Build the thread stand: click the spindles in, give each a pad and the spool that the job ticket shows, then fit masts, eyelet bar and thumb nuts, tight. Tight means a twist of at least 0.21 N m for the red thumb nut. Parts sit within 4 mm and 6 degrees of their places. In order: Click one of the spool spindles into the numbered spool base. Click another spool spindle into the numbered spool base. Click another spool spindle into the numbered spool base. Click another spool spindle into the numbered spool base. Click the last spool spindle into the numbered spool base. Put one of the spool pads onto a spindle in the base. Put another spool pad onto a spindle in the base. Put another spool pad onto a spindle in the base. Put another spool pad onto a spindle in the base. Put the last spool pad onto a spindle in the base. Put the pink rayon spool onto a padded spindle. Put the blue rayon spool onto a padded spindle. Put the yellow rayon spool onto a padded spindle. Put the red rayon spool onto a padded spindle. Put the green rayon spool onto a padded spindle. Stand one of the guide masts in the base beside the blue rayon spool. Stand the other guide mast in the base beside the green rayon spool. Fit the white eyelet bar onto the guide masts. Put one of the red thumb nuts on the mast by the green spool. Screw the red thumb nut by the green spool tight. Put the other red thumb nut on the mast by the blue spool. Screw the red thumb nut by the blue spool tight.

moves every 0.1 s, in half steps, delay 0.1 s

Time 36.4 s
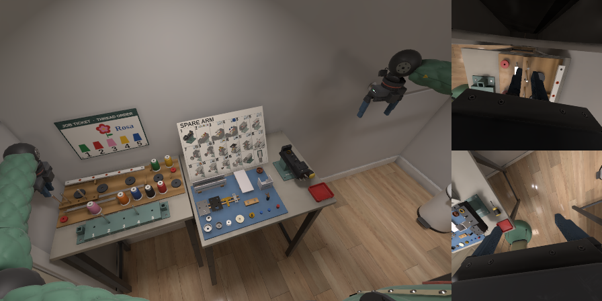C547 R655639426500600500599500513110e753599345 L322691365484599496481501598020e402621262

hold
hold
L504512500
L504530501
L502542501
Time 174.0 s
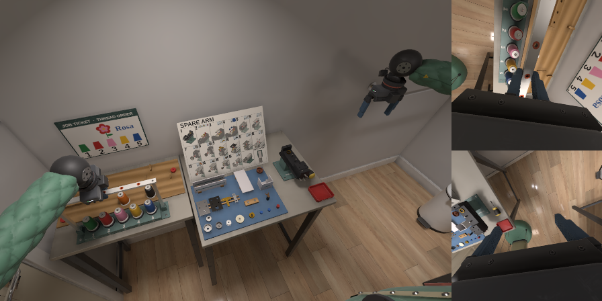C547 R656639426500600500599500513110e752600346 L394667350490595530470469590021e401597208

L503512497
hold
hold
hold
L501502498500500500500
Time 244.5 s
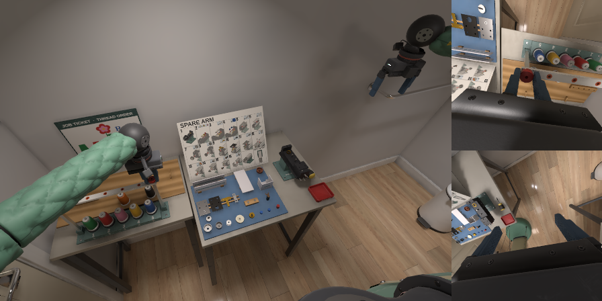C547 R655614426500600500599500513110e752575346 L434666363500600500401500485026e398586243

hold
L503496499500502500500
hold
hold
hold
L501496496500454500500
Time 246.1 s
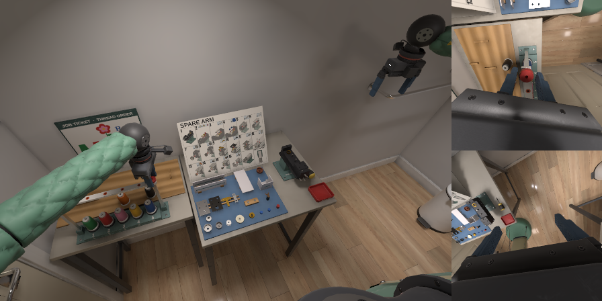C547 R655614426500600500599500513110e752575346 L434666363500600500522500402037e398587243

L501496496500382500500e501508513
L503496497500384500500
L503496499500384500500
L503498499500382500500
L501496498499380502500
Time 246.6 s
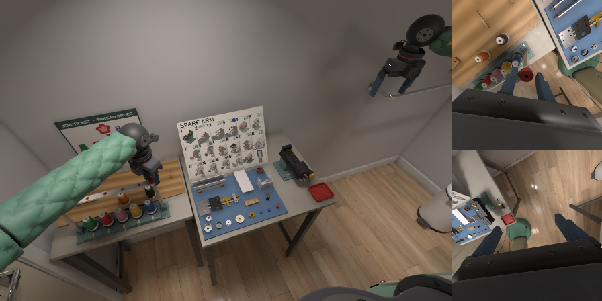C547 R655614426500600500599500513110e752575346 L434666363500600500591499459037e398586243

L501496498499380502500
L503496497500382500500
L503496497500384500500e501508513
L503496497500382500500
L503496499500384500500
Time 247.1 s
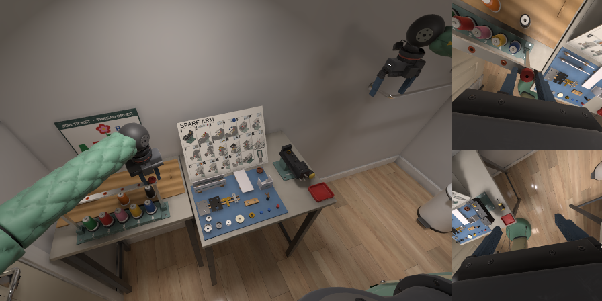C547 R655614426500600500599500513110e752575346 L434666363500600499581500559037e398587243

L503498499500380500500
L501496498500382500500
L501496498502382501500
L503496497502384501500
L503496497500382500500
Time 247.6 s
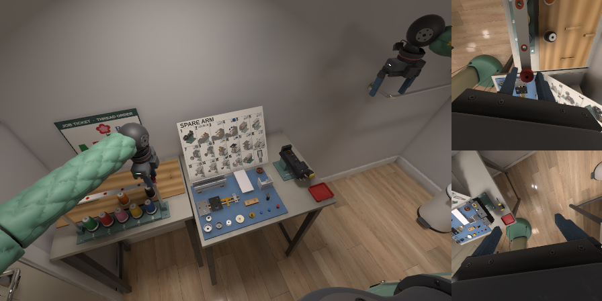C547 R655614426500600500599500513110e752575346 L434666363501600500490500600037e398587243

L503496497500386500463e503510520
L503496499500416500500
L503496499500460500500
hold
hold
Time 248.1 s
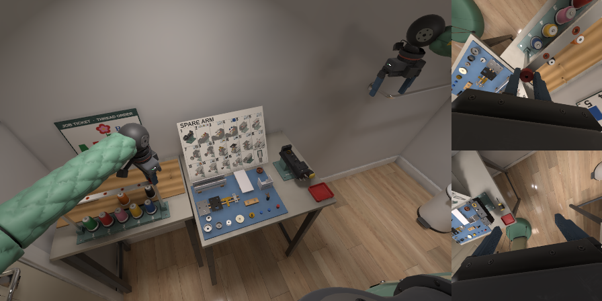C547 R656614426500600500599500513110e752575346 L434666363500600500422500562027e398587243

L501496496500534500500
L501496496500578500500
L503498499500608500500
L503498499500616500500
L503498499500616500500
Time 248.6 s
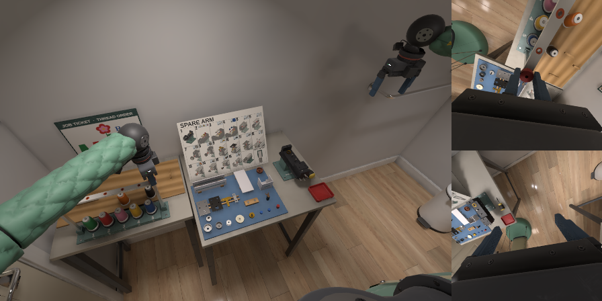C547 R655614426500600500599500513110e752575346 L434666363500600500467500594027e398587243

L503498497500618500500
L503498497500618500500
L503498497500618500500
L503498497500620500500e501502515
L503498497500618500500
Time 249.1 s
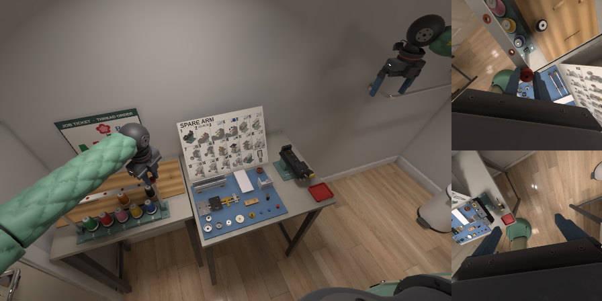C547 R655614426500600500599500513110e752575346 L434666363500600500556500583027e398587243

L503498499501618498500
L503498499501618498500
L501498498500616500500
L501498496500618500500
L503498497500616500500
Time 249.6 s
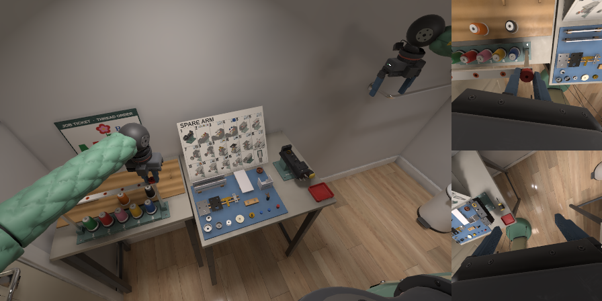C547 R655614426500600500599500513110e752575346 L434666363500600500598500483027e398586243

L503498497500616500500
L503498499500618500500
L503498499500618500500
L503498497500618500500
L503498497500620500500
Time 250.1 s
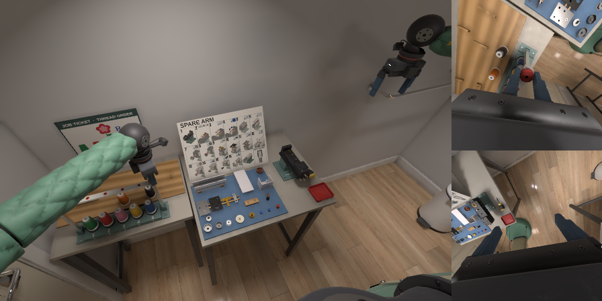C547 R655614426500600500599500513110e752575346 L434666363500600500545500411027e398587243

L501498496500618500500
L501498498500620500500
L503498499500620500500e501504515
L503498497500618500500
L503498497500618500500
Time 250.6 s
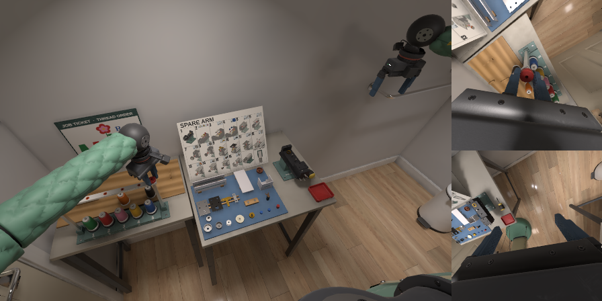C547 R656614426500600500599500513110e752575346 L434666363500600500446500416027e398586243

L503498497500620500500
L503498499500620500500
L503498499500598500510
L503498499500554500500
hold
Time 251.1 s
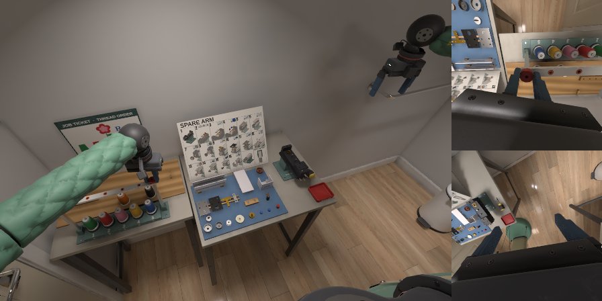C547 R655614426500600500599500513110e752575346 L434666363500600500400500506027e398586243

hold
hold
hold
L501494496500454500500
L501494496500408500500
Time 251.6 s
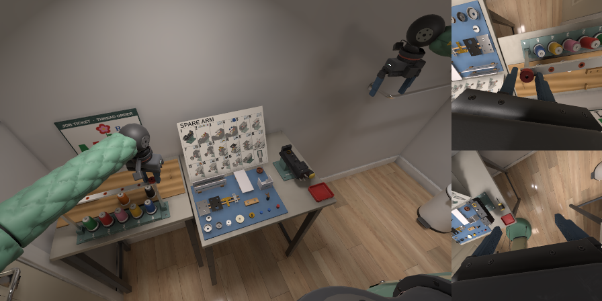C547 R655614426500600500599500513110e752575346 L434666363500600500400500498037e398586243

L503496497500382500500
L503496499500382500500
L503496499500382500500
L503496499500380500500e502506518
L503496497500382500500
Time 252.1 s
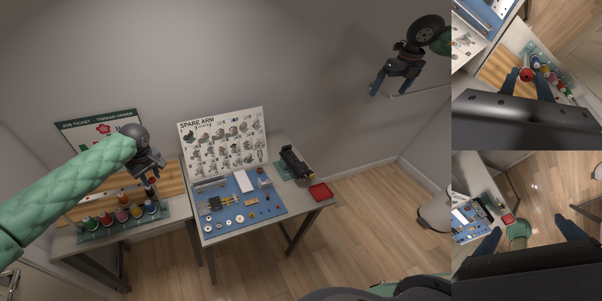C547 R655614426500600500599500513110e752575346 L434666363500600500442500418037e398586243

L501494498500382500500
L501496496500382500500
L503496499500380500500
L503498499500380500500
L503498499500382500500
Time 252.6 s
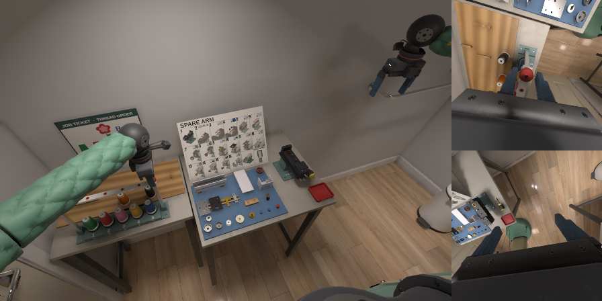C547 R656614426500600500599500513110e752575346 L434666363500600500542500409037e398586243

L501496496500382500500
L503496497500380500500
L503496497500382500500
L503496497500384500500
L501496498500382500500e502506518
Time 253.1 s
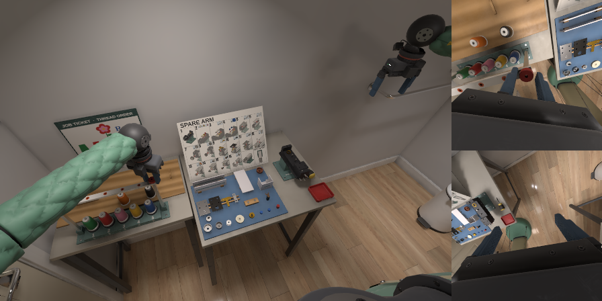C547 R655614426500600500599500513110e752575346 L434666363500600500600500500037e398587243

L501496498500380500500
L503496499500382500500
L503498497500384500500
L503496497500382500500
L501496498500382500500
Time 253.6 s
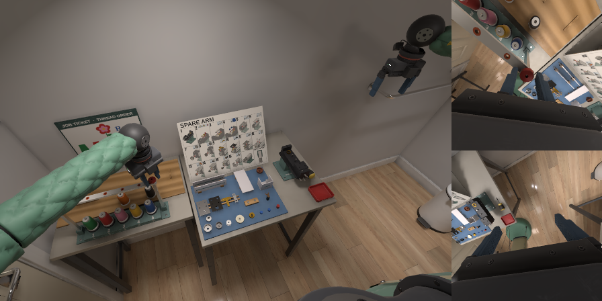C547 R655614426500600500599500513110e752575346 L434666363500600500559500581037e398587243

L503496499500380500500
L503496497500382500500
L503496497500382500500
L501496498500382500500
L501496498500384500463
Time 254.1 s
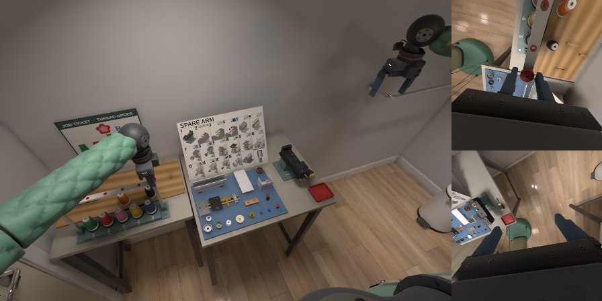C547 R655614426500600500599500513110e752575346 L434666363500600500460500592037e398587243

L503496499500416500500
L503496497500460500500
hold
hold
L503496499500532500500e502508518
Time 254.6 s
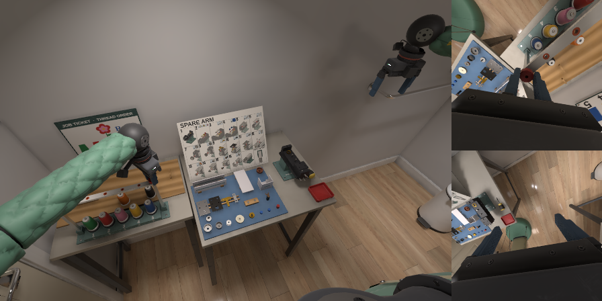C547 R655614426500600500599500513110e752575346 L434666363500600500422500562027e398588243

L503496499500576500500
L503496499500606500500
L503496497500616500500
L503496497502616501500
L503496497500616500500
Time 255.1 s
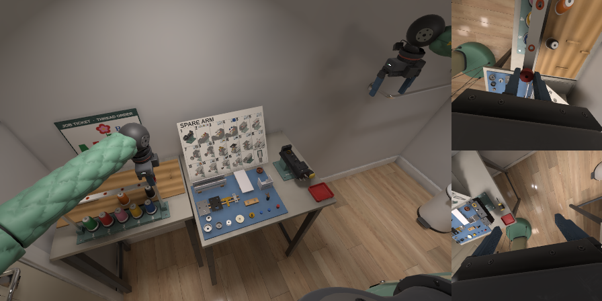C547 R655614426500600500599500513110e752575346 L434666363500600500496500600027e398587243

L503496499500614500500
L503496499500618500500
L501496498500618500500e501502515
L501496496501618498500
L503496497501614498500
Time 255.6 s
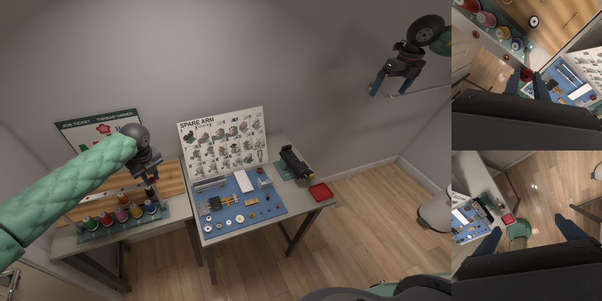C547 R656614426500600500599500513110e752575346 L434666363500600500577500564027e398587243

L503496497500614500500
L503496499500614500500
L503496499500616500500
L503496499500616500500
L503496497501616498500
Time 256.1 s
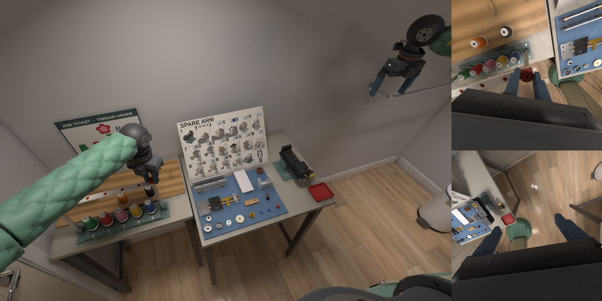C547 R655614426500600500599500513110e752575346 L434666363500600500591500459027e398587243

L503496497501616498500
L503496497500618500500
L503496499500616500500
L503496499500614500500
L501496496500616500500
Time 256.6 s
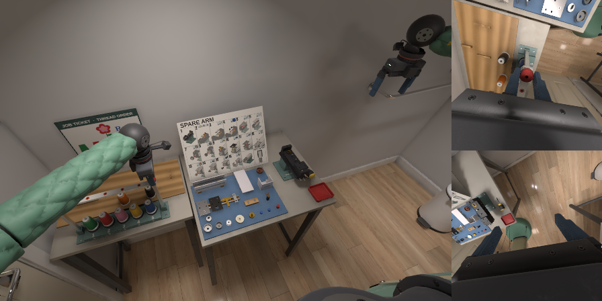C547 R655614426500600500599500513110e752575346 L434666363500600500522500403027e398587243

L501496496500618500500e502504518
L501496496500616500500
L503496499500616500500
L503496497500584500500
L503496497500542500500
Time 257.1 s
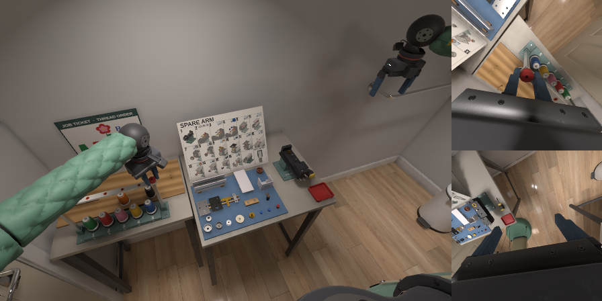C547 R655614426500600500599500513110e752575346 L434666363500600500427500432027e398586243

hold
hold
L501496498500548500500
L501496498500588500500
L503496499502576501500
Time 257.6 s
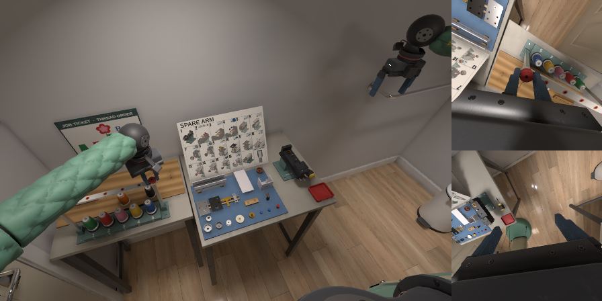C547 R655614426500600500599500513110e752575346 L434666363500600500413500452028e398586243

L503496499502534501500
hold
hold
L503496497500500500510
L503496497500500500509
hold
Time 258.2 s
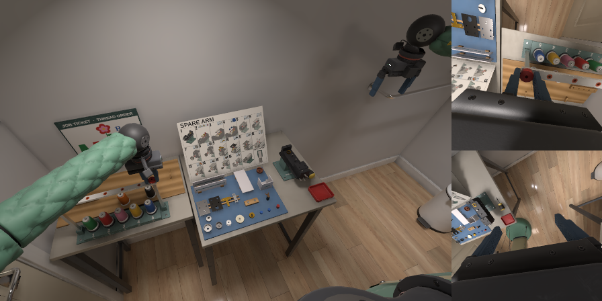C547 R655614426500600500599500513110e752575346 L434666363500600500404500474026e398586243

hold
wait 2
L501480498
L501462496
L506438485
L513422471
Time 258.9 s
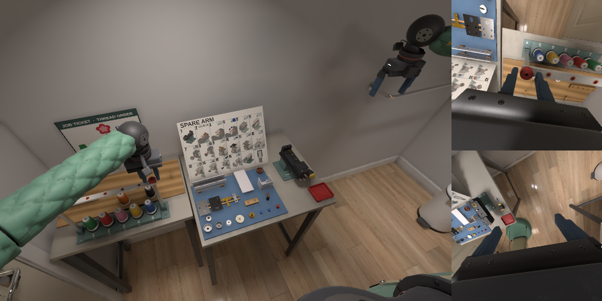C547 R655614426500600500599500513110e752575346 L434662363500600500404500474035e398584241

L518418458
L518424453
L515448461
L511472472
hold
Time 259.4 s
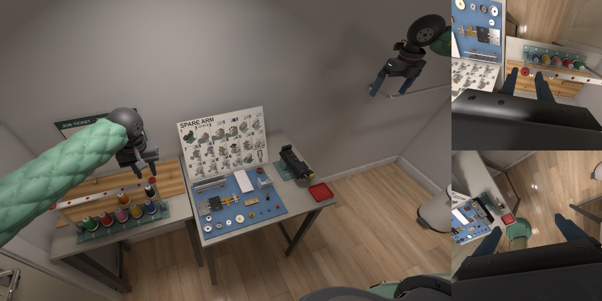C547 R656614426500600500599500513110e752575345 L437645354500600501404500474035e397576234

hold
L503498499
hold
hold
hold
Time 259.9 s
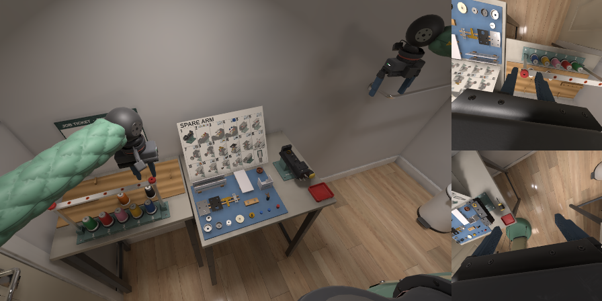C547 R655614427500600500599500513110e752575346 L437645353500600500404500474035e397575232

hold
L503496497
hold
hold
hold
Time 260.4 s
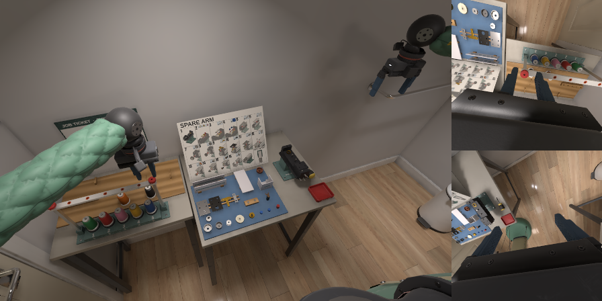C547 R655614426500600500599500513110e752575346 L438645352500600500404500474035e397575232

hold
hold
hold
hold
hold
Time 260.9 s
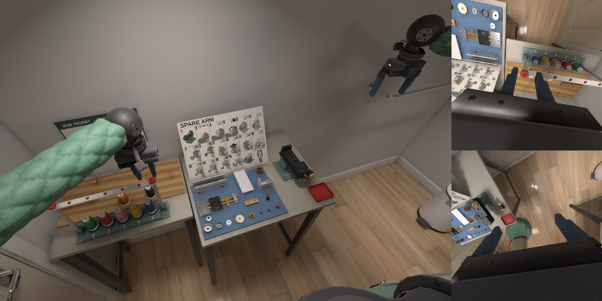C547 R655614426500600500599500513110e752575346 L438645352500600500404500474035e397575232

hold
hold
hold
hold
hold
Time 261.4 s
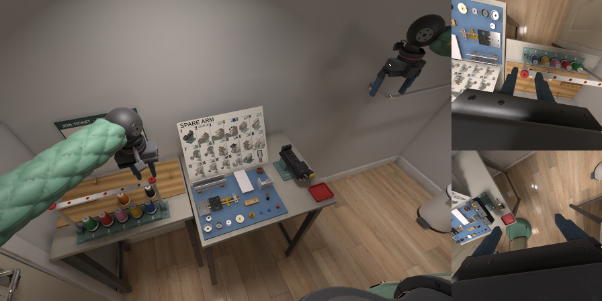C547 R656614426500600500599500513110e752575346 L437645352500600500404500474035e397575232

done
